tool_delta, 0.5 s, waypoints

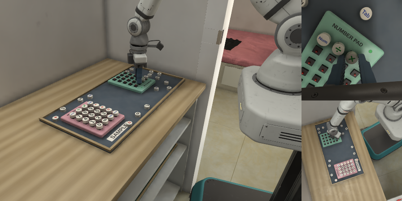R -33 434 906, 1 100 -1, 21 -1 -98, 23. Base. Camera 482, 2 51 86, 100 -4 0

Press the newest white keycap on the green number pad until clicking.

R503500489500500500506 B500500500
